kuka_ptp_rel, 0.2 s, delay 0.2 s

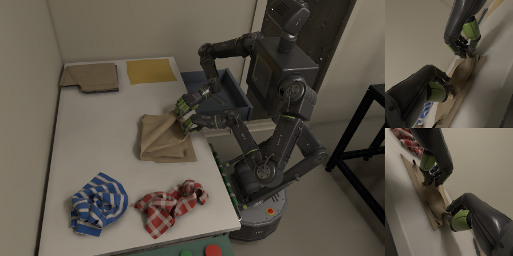R joints 48 48 -88 132 -21 -63 63, 434 -72 842, 61 4 -79, 64 56 53, 0, tips 18 47 121, 21 62 127, 3 56 125, -13 51 122, -27 53 109. L joints 35 38 -75 131 -23 -71 53, 433 52 842, 62 3 -78, -69 50 -53, 0, tips 18 -51 119, 22 -63 127, 3 -52 124, -12 -49 122, -28 -52 109. Torso joints 365. Base. Camera 689 1018 1759, -21 -72 -66, -97 22 6

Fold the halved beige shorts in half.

R: PTP_REL {A1 1.26, A2 0.24, A3 0.40, A4 0.71, A5 5.15, A6 -0.43, A7 -1.12}
R: SET_thumb({thumb_x -4.0, thumb_y -30.9, thumb_z 17.7})
R: SET_index({index_x 1.1, index_y 19.6, index_z 9.0})
R: SET_middle({middle_x -0.4, middle_y 13.1, middle_z 4.3})
R: SET_ring({ring_x 0.0, ring_y 8.4, ring_z 0.1})
R: SET_little({little_x -0.2, little_y 8.8, little_z 0.0})
L: PTP_REL {A1 0.88, A2 -0.14, A3 0.88, A4 0.65, A5 4.86, A6 -1.38, A7 -1.11}
L: SET_thumb({thumb_x -3.9, thumb_y 31.3, thumb_z 18.0})
L: SET_index({index_x 0.6, index_y -21.0, index_z 10.0})
L: SET_middle({middle_x -0.8, middle_y -12.7, middle_z 5.2})
L: SET_ring({ring_x 0.0, ring_y -9.1, ring_z 0.5})
L: SET_little({little_x -0.5, little_y -8.6, little_z 0.0})
